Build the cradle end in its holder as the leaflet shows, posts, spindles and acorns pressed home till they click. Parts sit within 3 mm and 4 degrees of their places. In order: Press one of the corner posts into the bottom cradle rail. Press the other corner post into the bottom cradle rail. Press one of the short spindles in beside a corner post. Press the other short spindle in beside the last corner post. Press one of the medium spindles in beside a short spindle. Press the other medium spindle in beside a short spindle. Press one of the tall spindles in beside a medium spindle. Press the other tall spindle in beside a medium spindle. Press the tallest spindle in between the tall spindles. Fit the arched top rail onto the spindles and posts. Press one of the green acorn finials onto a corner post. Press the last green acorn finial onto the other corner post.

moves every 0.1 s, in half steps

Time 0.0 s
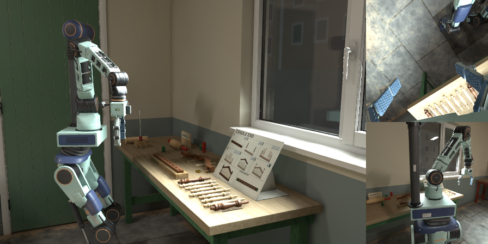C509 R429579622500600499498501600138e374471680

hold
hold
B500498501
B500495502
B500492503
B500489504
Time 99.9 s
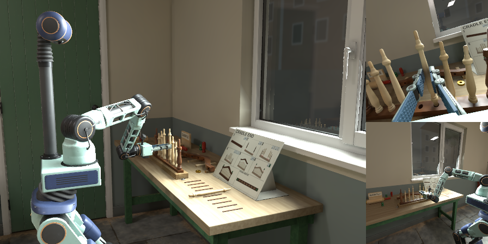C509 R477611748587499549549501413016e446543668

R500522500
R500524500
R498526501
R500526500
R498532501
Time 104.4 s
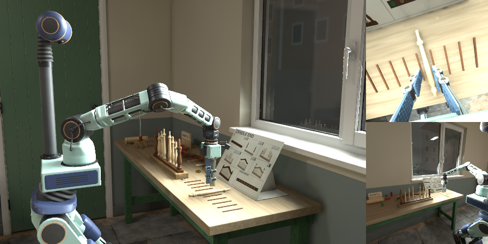C509 R532631645500600500537500407030e474527589

R503512501
R500526500500498500500
R500532500
R500528500
R500526500
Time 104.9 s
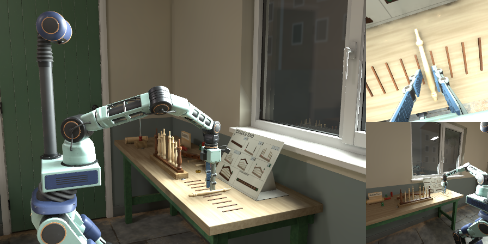C509 R533637645500600500538500408030e475530590

R500522500
R500520500
R500520500
hold
R500504500
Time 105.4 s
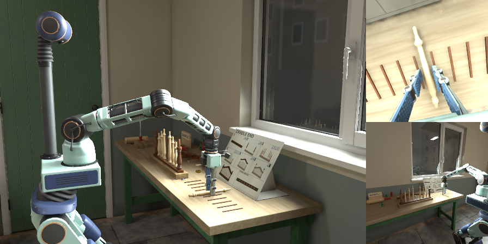C509 R533642645500600500538500408030e476533590

R500500500500500500490
R499500498500500500470
hold
R502500499
hold
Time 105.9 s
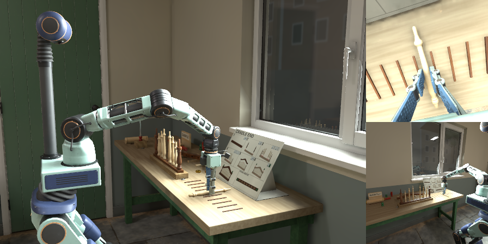C509 R533642645500600500538500408016e476533590

hold
hold
hold
R498480501503500494500
R495460503506500485500
R483444511508500477500
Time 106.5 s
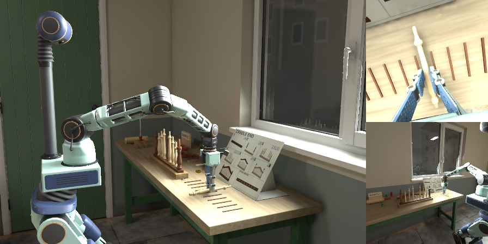C509 R532638645506600502538500408016e474528588

R467440527512500473500
R449444544515500469500
R435454556515500469500e443404525
R429460562513500470500e439410552
R431464561511500471500e439420563
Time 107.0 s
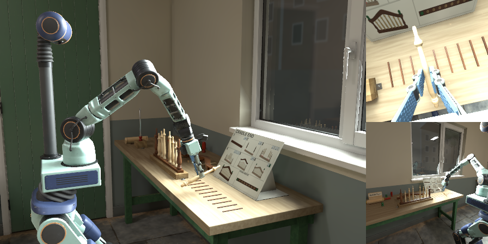C509 R519624658535593514538500408016e459501592

R432464558512500473500e450444550
R432464558512502473500e467468532
R433462560513502470500e486486524
R431460566514500467500e498498529
R432458567514500467500e503506542
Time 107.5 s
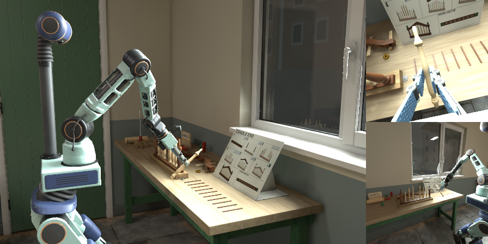C509 R499614675560577524538499408016e452493602

R430458568516500466500e510518556
R430460568516500466500e518532570
R431462570516500466500e515540590
R438468578514498467500
R444478586513498470500
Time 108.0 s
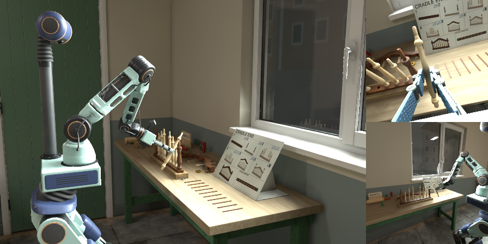C509 R480603694579551534539500408016e454500622

R452488595514496472500
R458496598512494473500
R466500599512492475500
R469504602512490477500
R470506603512490477500
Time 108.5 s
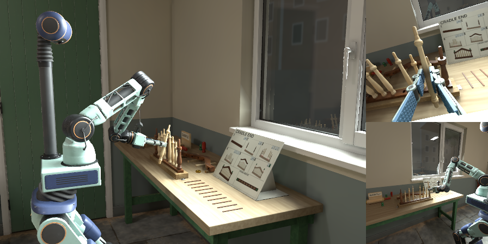C509 R470601721587526543544501410016e450517651

R470506603511490478500
R472504602511488478500
R477504599512488480500
R498510595509492484500
R526516584505494488500
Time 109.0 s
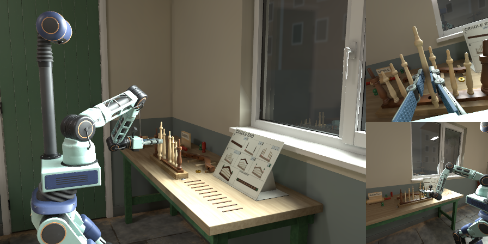C509 R464603749586503551551501414016e440534669

R542516564503494494500
R546512541
R534508520
R519504505
hold
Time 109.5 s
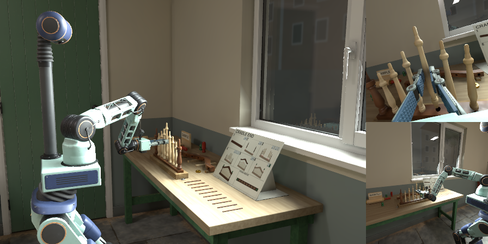C509 R472606759585500553553500415016e440539671

hold
hold
R501508502
R501512502499500498500
R501514502
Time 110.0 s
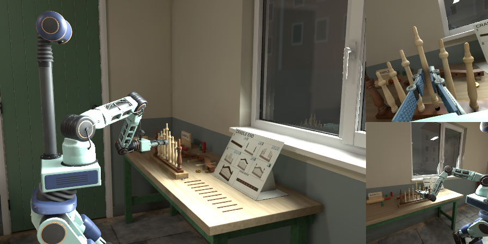C509 R472607759585500553553500415016e440541671

R500510500
R502510499
R502512499
R500518500
R500522500
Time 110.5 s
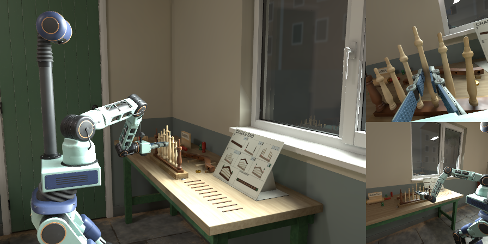C509 R472611759585500553553500415016e440543672

R500524500
R500524500
R499526498
R499532498
R500532500
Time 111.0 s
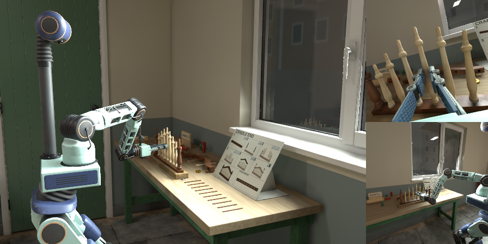C509 R472613759585496553553500415016e439548673

hold
R500530500
hold
R500528500
R500516500
R500504500495500507513
R500500500
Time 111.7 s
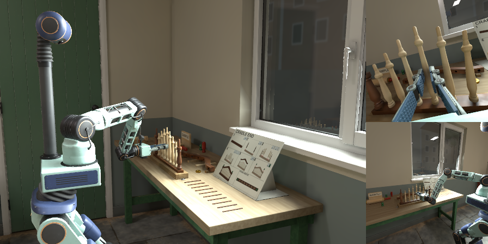C509 R472614759585498553553500415018e439547673

hold
hold
R499500498
R484500488
R467494477498498501500
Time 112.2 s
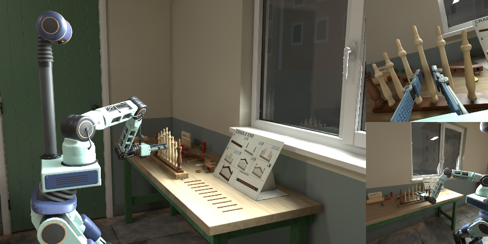C509 R471613758585500553553500415029e440546673

R458468469491494505500
R458438461482490510500
R469416456475488514500e513366440
R484408454472488515521
R498406451472486515500
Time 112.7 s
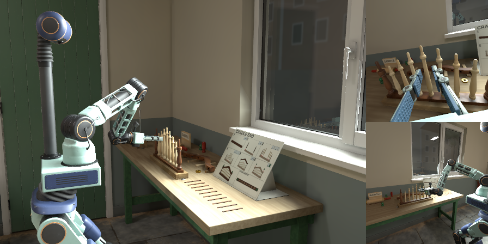C509 R462597748578517560562492422030e442518660

R509408447472486515500
R523414442472486515500
R534424438472486515500
R546436431472486515500
R556448428472486515500
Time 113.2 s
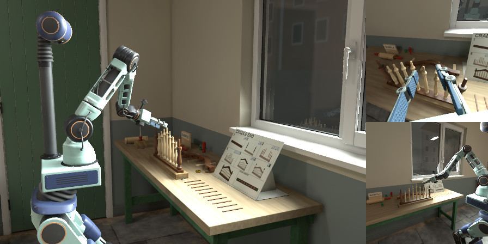C509 R469575731566544561573482434050e435485625

R566466429471486518500
R572482433473486517500
R561496450480486513500
R548506467482490510500
R544510471484492509500
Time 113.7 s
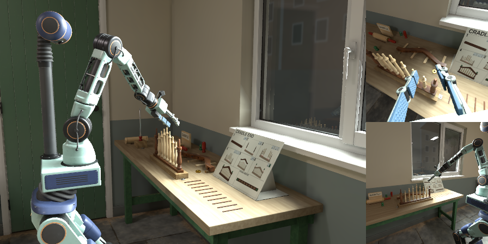C509 R486571715551565556583480448050e421474610

R544512471486492508500e535512481
R557526466482490508500e588534456
R567538463477488513500e618558444
R569550464475486514500e623576450
R571562468474484515500e620588468
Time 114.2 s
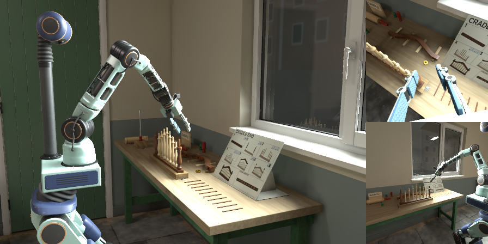C509 R501579706539579547590480460050e443486600

R572574474472484515500e607594496
R567582481470484516500e590596519
R563586486472484515500e576596538
R560586489474484515500
R550572491476486511500
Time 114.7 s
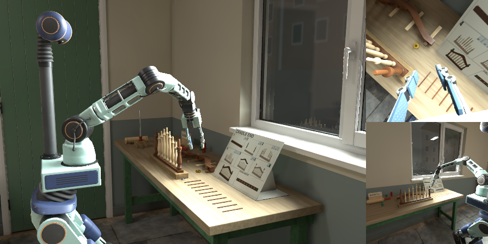C509 R520601700518594528597488479050e467513605

R538550490483490507500
R525526491490496503500
R513508495
R503500501499500498500
hold
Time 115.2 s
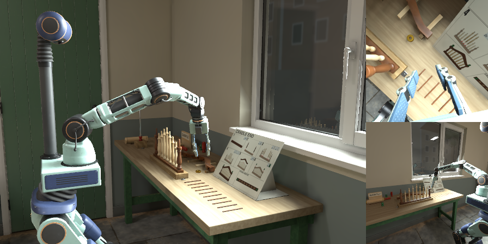C509 R525608698513597521598491485050e471521611

hold
R500498500 B501501500
B503504500
B506509500
B509514500
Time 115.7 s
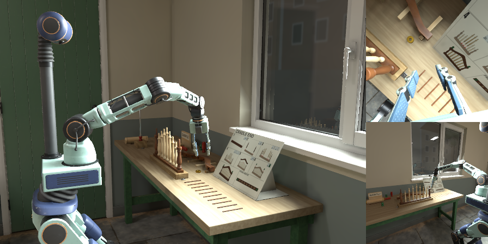C509 R526608700513597521598490485050e472521613

B511518500
B514522500
B516526500
B518529500
B520531500
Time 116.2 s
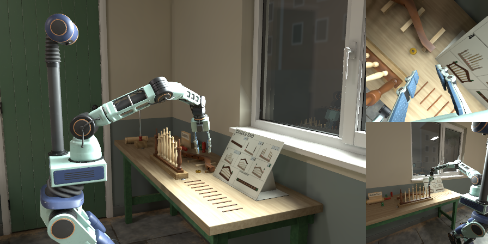C509 R529608715513597521598490485050e474521628

B521533500
B522535500
B523537500
B524538500
B524537500
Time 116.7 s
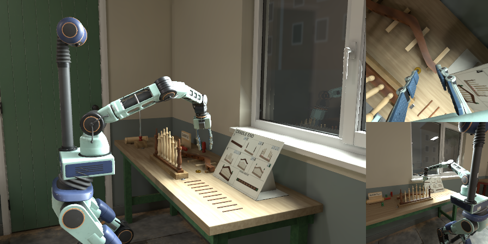C509 R533608738513597521598490485050e478521651

B524536500
B523536500
B522534500
B520532500
B518529500
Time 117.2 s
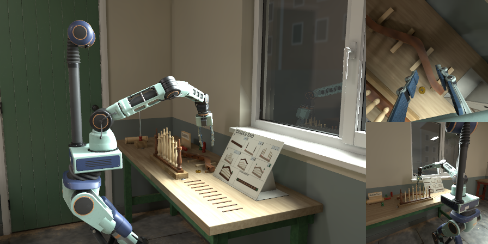C509 R537608761513597521598490485050e483521673

B517527500
B515524500
B513520500
B510515500
B507510500
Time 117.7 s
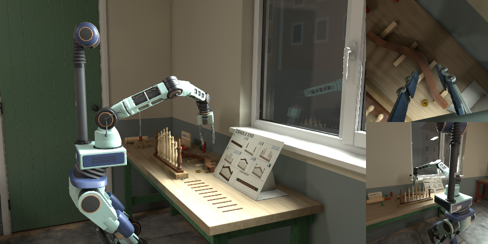C509 R540608775513597521598490485050e485521687

B504506500
hold
hold
R500510500496498502500
R499524503491496505500
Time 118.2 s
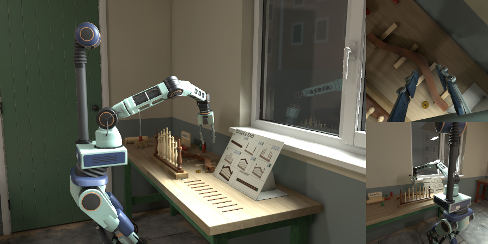C509 R540609776512597520598490485050e486522690

R499542503486492508500
R499552503482490510500
R499556503481490511500
R497554504482490508500
R498544501485492506500
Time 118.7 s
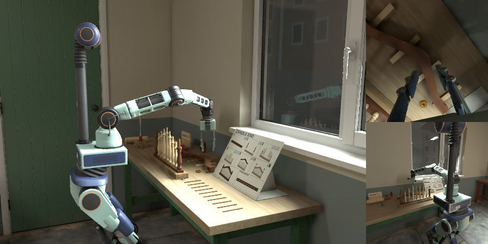C509 R540622777502600505600498495050e487535704

R500530500489494504500
R500516500
R500506500498500501500
hold
hold
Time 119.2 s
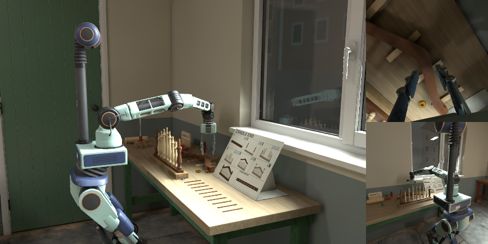C509 R540626777499600500600501497050e487541709

hold
R500498500
R500498500
hold
R500498500
hold
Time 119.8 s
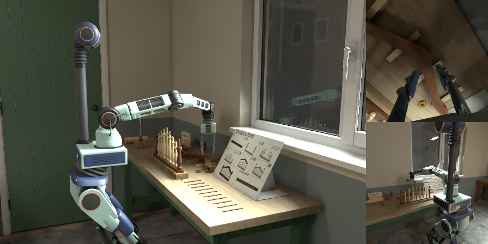C509 R540626777500600500600500497050e487540709

hold
hold
R498518501
R498534501
R500538500
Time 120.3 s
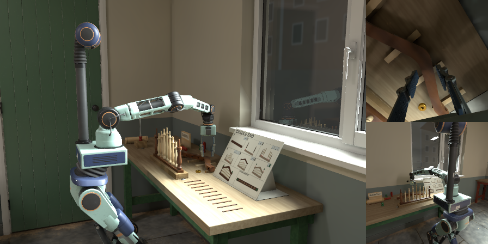C509 R540630777500600500600500497050e487542709

R500532500499500498500
R498528501
R499524503
R500522500
R500520500
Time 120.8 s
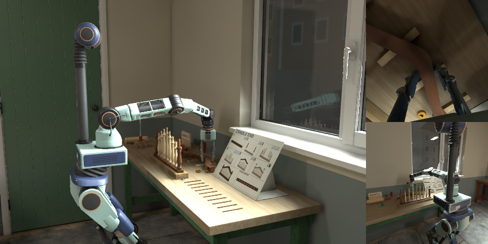C509 R539638777500600499600500497050e487546710

R500512500
R500504500
hold
R502500499500500500460
R500500500500500500460
R500500500500500500460
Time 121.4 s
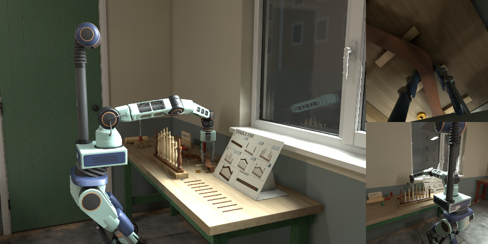C509 R539639777500600499600500497040e487547710

R500500500500500500460
hold
hold
hold
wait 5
R500480500502500499500
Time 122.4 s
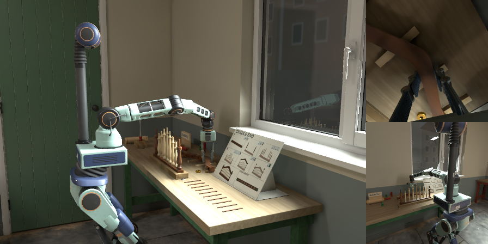C509 R539639777500600499600500497035e487547710

R500456500503500496500
R500426500506500490500
R500408500507500484500
R497406499510500476500
R495418498513500470500
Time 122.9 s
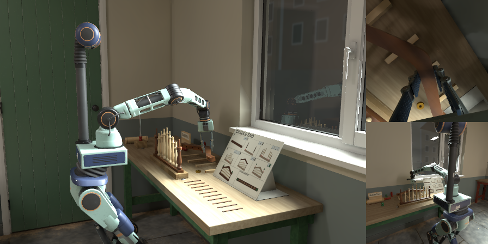C509 R540620777514599505599486497035e486528701

R493434495515500469500
R493440495515500469500
R491444496513500470500
R491444496512500468500
R492446498514498467500
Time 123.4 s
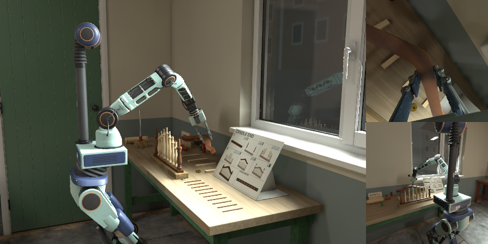C509 R538604776544588517590456493036e475504691

R492446498514498467500
R491444496514500467500
R491444496514502467500
R493446495514502467500
R494446497514500467500
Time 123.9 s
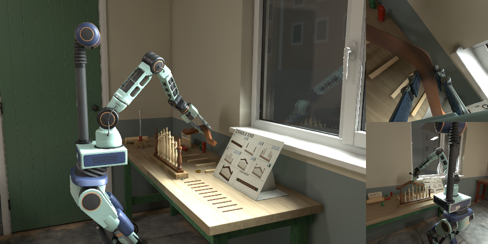C509 R535589775570566528571431485036e460489691

R494444497514500467500
R492444498513500465500
R492444498513500465500e501500493
R493444499516500466500e507504496
R495444496516500466500e506506503
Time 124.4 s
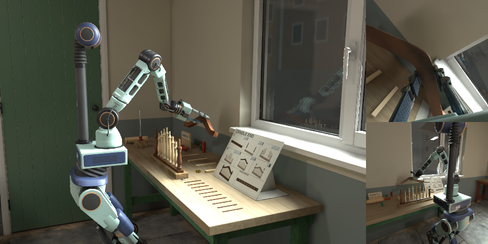C509 R533574774586536535546415475036e458487689

R492444498515500464500e508508510
R492450498512500468500e507510512
R494454497512500473500
R495460498512500475500
R495468498509500479500
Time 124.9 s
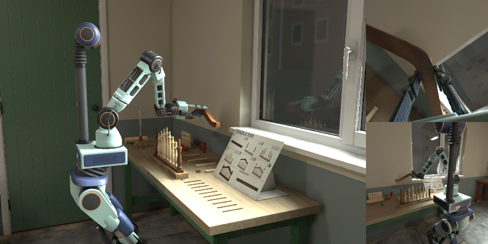C509 R531560774592506538521409465036e459488692

R497482499
hold
R500498500502500499500
R500498500
hold
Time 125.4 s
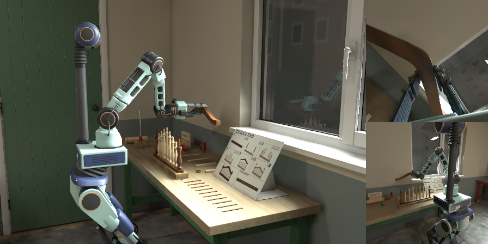C509 R531558774593501538516408463036e460489692

hold
hold
B497500500
R500500500502500499500 B488500500
B475500500
B462500500
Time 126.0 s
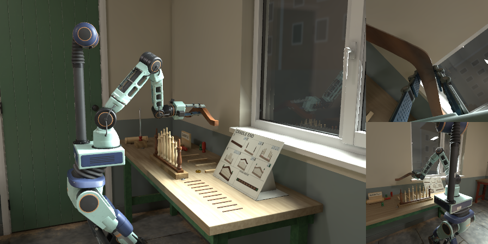C509 R526559772593500538516409463036e456490691

B451500499
B443500499
B440500499
B439500500
B440500500
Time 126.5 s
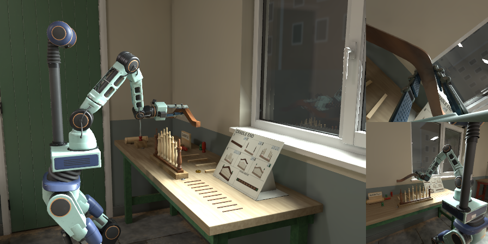C509 R498558760593500538515409463036e427490679

B445500500
B452500499
B462500499
B475500500
B488500500
